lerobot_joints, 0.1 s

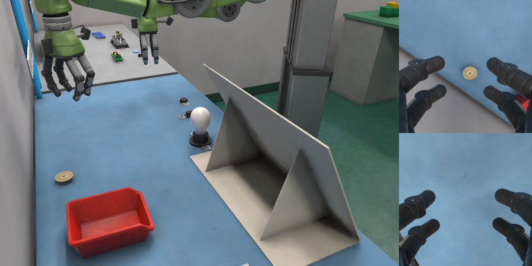R joints -29 -10 44 81 115 153 34, 428 -16 166, 0 1 -100, -34 94 1, 64, tips 19 -40 147, 18 40 147, -18 40 146, -18 -39 146. L joints 26 2 67 36 49 -133 3, 517 402 204, -1 1 -100, -94 34 1, 45, tips 18 30 147, 18 -30 147, -18 -30 147, -18 30 147. Torso joints 840. Base. Camera 122 1111 515, 10 -86 -50, -99 -11 0
{"right_j1.pos": -28.8, "right_j2.pos": -9.8, "right_j3.pos": 44.5, "right_j4.pos": 80.6, "right_j5.pos": 115.2, "right_j6.pos": 153.4, "right_j7.pos": 34.3, "right_grip.pos": 51, "right_thumb_x.pos": 18.9, "right_thumb_y.pos": -39.9, "right_thumb_z.pos": 146.7, "right_index_x.pos": 18.4, "right_index_y.pos": 39.9, "right_index_z.pos": 146.9, "right_middle_x.pos": -18.4, "right_middle_y.pos": 39.8, "right_middle_z.pos": 146.1, "right_ring_x.pos": -18.4, "right_ring_y.pos": -39.4, "right_ring_z.pos": 146.1, "left_j1.pos": 25.9, "left_j2.pos": 2.0, "left_j3.pos": 66.8, "left_j4.pos": 36.5, "left_j5.pos": 48.8, "left_j6.pos": -133.0, "left_j7.pos": 3.2, "left_grip.pos": 35, "left_thumb_x.pos": 18.3, "left_thumb_y.pos": 30.2, "left_thumb_z.pos": 146.9, "left_index_x.pos": 18.4, "left_index_y.pos": -30.4, "left_index_z.pos": 146.6, "left_middle_x.pos": -18.4, "left_middle_y.pos": -30.4, "left_middle_z.pos": 146.6, "left_ring_x.pos": -18.4, "left_ring_y.pos": 30.3, "left_ring_z.pos": 146.5, "t1.pos": 840.2, "forward.pos": 0.0, "left.pos": 0.0, "turn_left.pos": 0.0}

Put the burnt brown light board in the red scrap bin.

{"right_j1.pos": -29.0, "right_j2.pos": -9.6, "right_j3.pos": 44.4, "right_j4.pos": 80.4, "right_j5.pos": 115.0, "right_j6.pos": 153.4, "right_j7.pos": 34.5, "right_grip.pos": 51, "right_thumb_x.pos": 18.9, "right_thumb_y.pos": -39.8, "right_thumb_z.pos": 146.8, "right_index_x.pos": 18.4, "right_index_y.pos": 39.8, "right_index_z.pos": 147.0, "right_middle_x.pos": -18.4, "right_middle_y.pos": 40.6, "right_middle_z.pos": 146.2, "right_ring_x.pos": -18.4, "right_ring_y.pos": -39.8, "right_ring_z.pos": 146.1, "left_j1.pos": 26.2, "left_j2.pos": 2.2, "left_j3.pos": 66.5, "left_j4.pos": 36.4, "left_j5.pos": 48.9, "left_j6.pos": -132.9, "left_j7.pos": 2.9, "left_grip.pos": 35, "left_thumb_x.pos": 18.2, "left_thumb_y.pos": 30.1, "left_thumb_z.pos": 146.9, "left_index_x.pos": 18.4, "left_index_y.pos": -30.5, "left_index_z.pos": 146.5, "left_middle_x.pos": -18.4, "left_middle_y.pos": -30.5, "left_middle_z.pos": 146.5, "left_ring_x.pos": -18.4, "left_ring_y.pos": 30.4, "left_ring_z.pos": 146.5, "t1.pos": 840.2, "forward.pos": 0.0, "left.pos": -1.0, "turn_left.pos": -0.1}
